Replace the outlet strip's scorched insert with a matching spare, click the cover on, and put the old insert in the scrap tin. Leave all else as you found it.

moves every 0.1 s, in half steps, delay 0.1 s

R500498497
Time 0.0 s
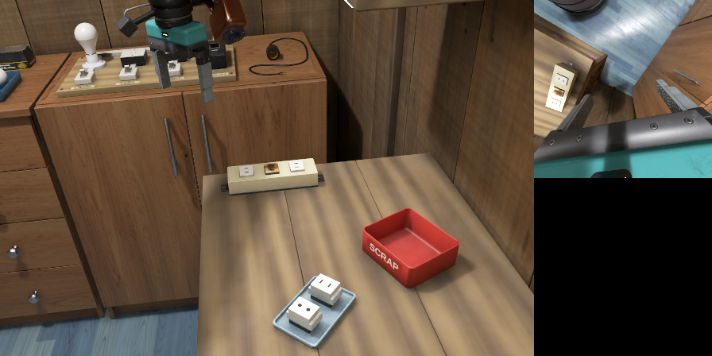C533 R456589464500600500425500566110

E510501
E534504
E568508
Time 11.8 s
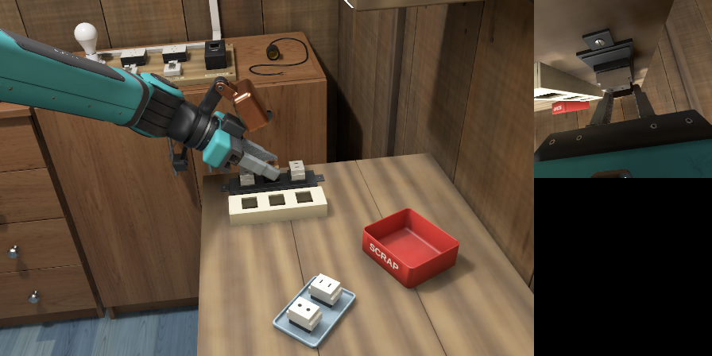C533 R497612433580559507491500600036

R539444425
R554458398
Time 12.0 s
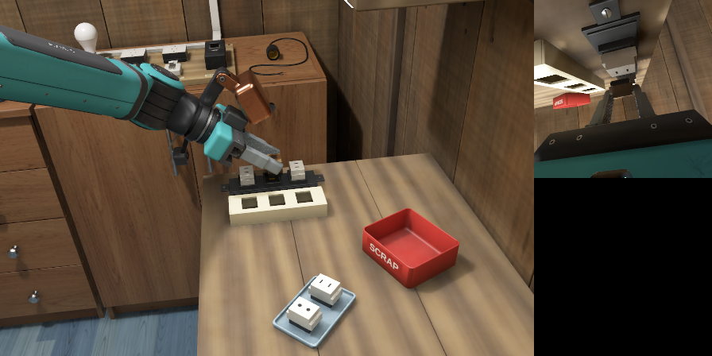C533 R498607430580560507491500600036

R564480377
R566498372
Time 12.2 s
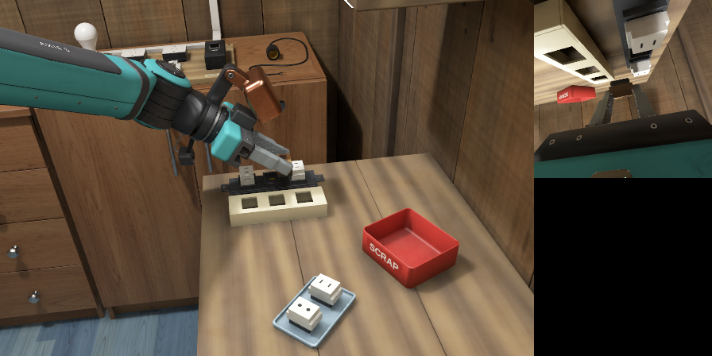C533 R505604418580560508491500600036

R566518374
R562536379
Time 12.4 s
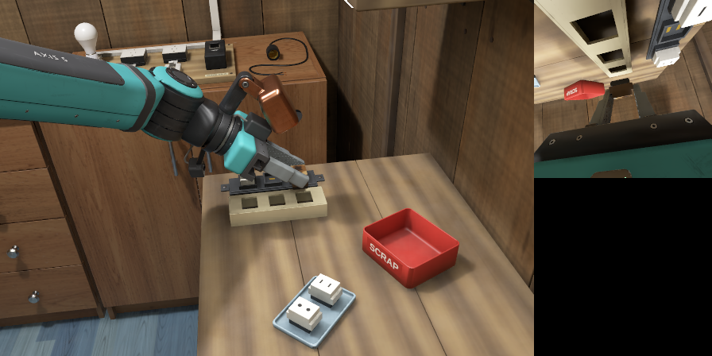C533 R510605408580560508490500600036

R549552404
R533558433
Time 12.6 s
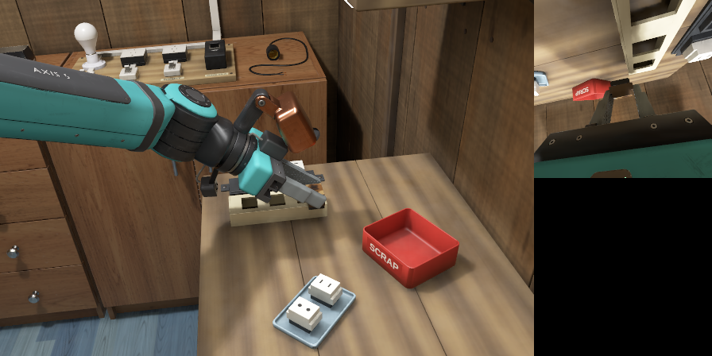C533 R514607401580560508490500600036

R518550464
R506536482
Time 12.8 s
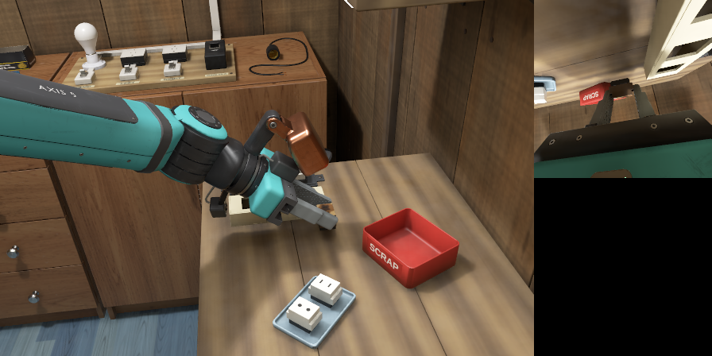C533 R517613395580559507491500600036

R501518494
R498506498500500500516
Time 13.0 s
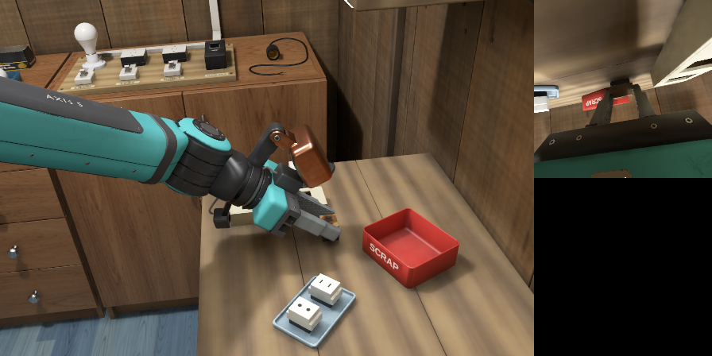C533 R517615394580559507491500600036

hold
hold
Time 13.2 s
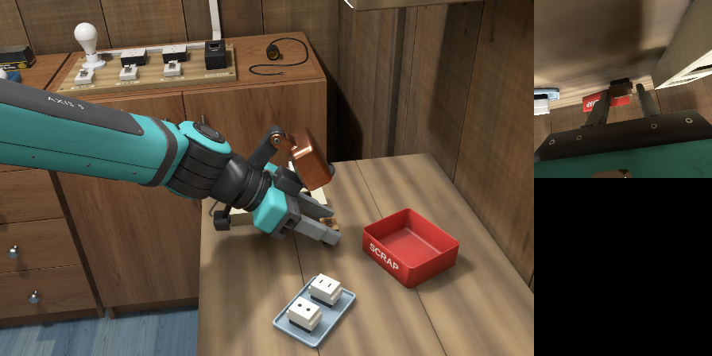C533 R517616394580559507491500600052

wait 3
R498480498500498502500
R499460494500496504500
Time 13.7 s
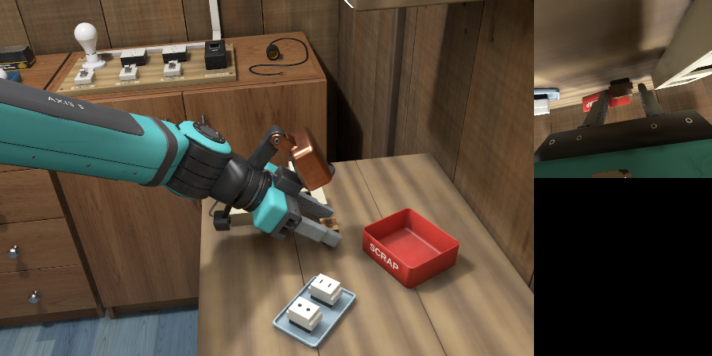C533 R517616394580559507491500600052

R496446482499488510500
R491446467499478514503
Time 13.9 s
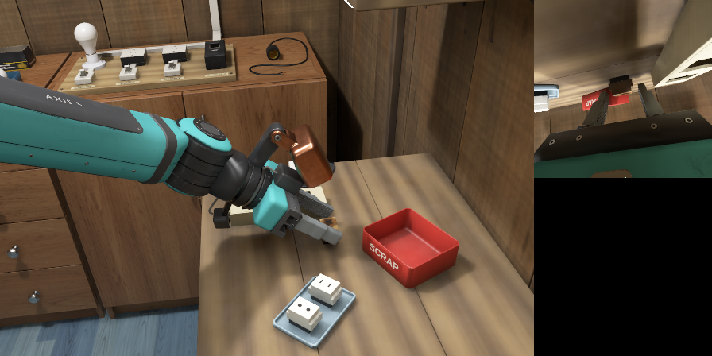C533 R517614394579560508490500599052

R489456454498470514500
R489466450498466512500
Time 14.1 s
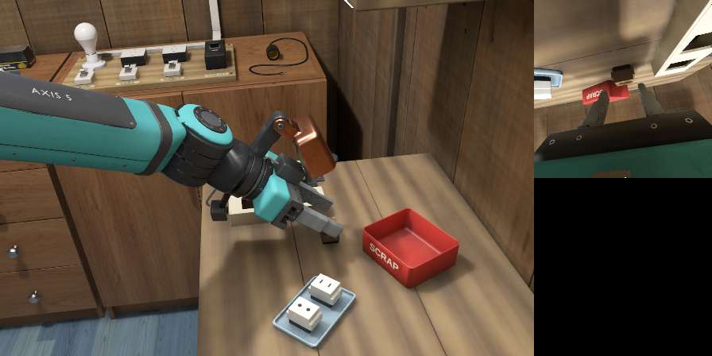C533 R517610392577563511485501599053

R491474451498464508500
R491482452499466506500
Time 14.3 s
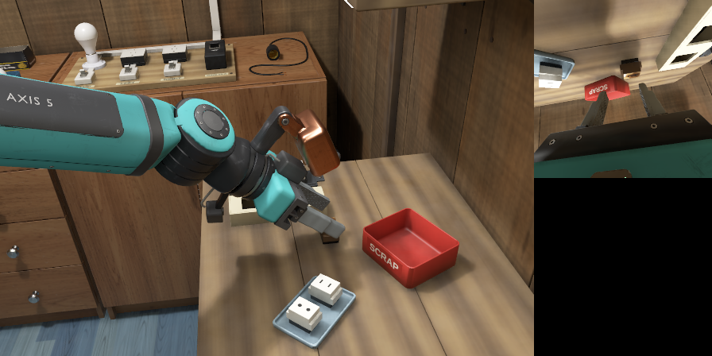C533 R516606387572567520473500596055

R492486456499468504500
R492490457499470502500
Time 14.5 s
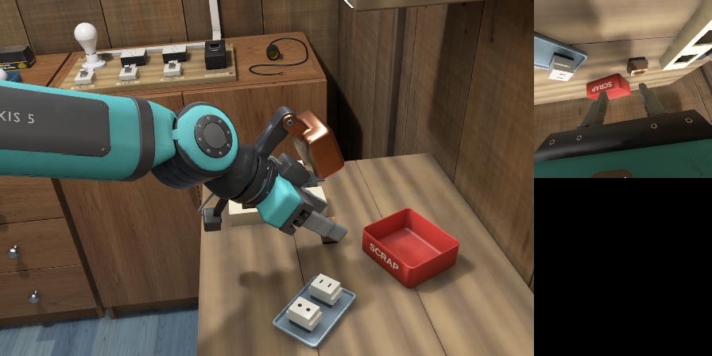C533 R515605384569568525466500594055

R493490458500472500500
R491492458500472500500
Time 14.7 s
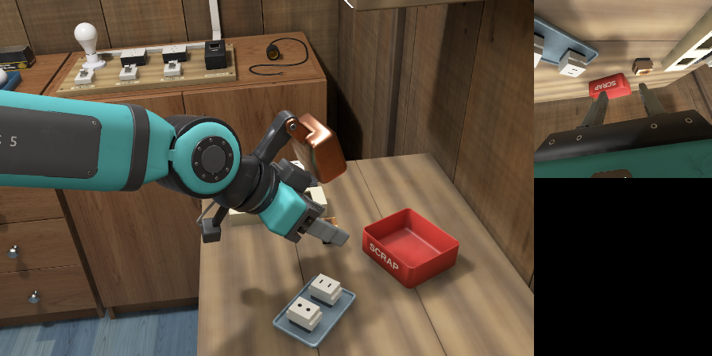C533 R515604381566569530458500591055

R492492458500472500500
R491494454500470500500
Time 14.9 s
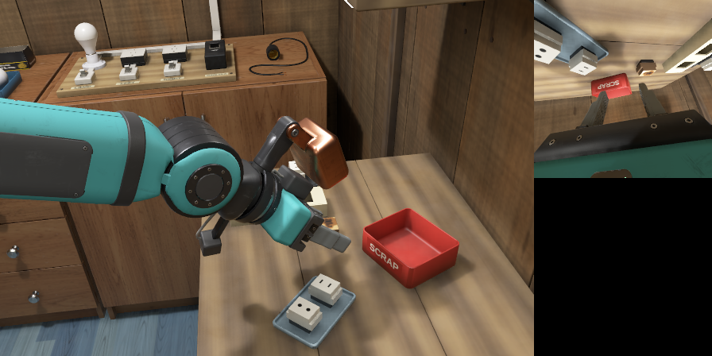C533 R514604376563569537450500586055

R490496452501466498500
R490496447501462498500
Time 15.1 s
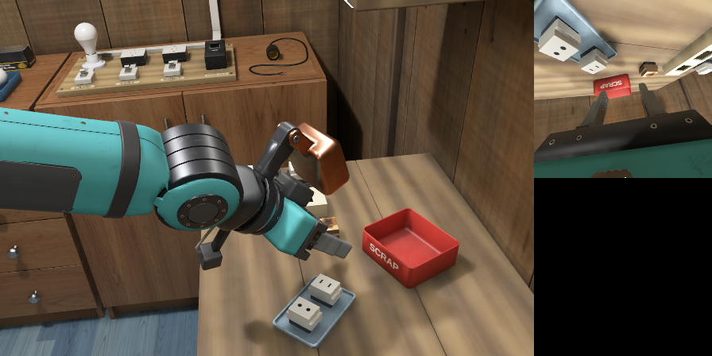C533 R513604373559569542442500582055

R487498443504458495500
R489500444505458494500
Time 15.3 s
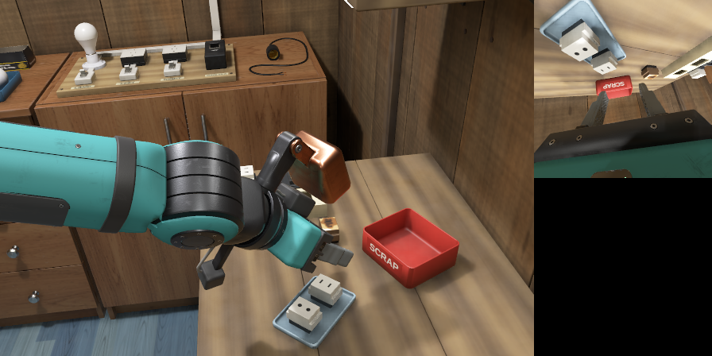C533 R513604368554569548434500575055

R490502452508466491500
R494502464510474490500
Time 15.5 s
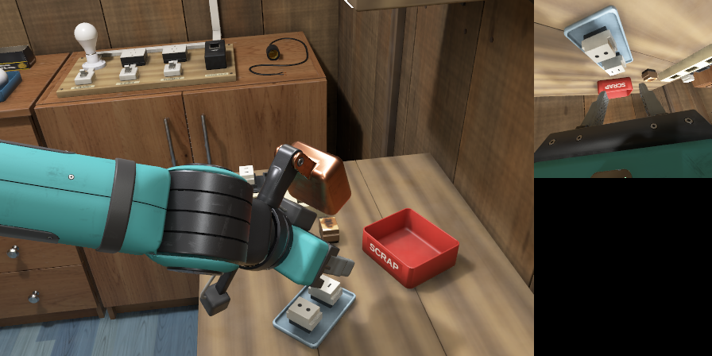C533 R512604365551567554427500569055

R497502479509486492500
R500502490
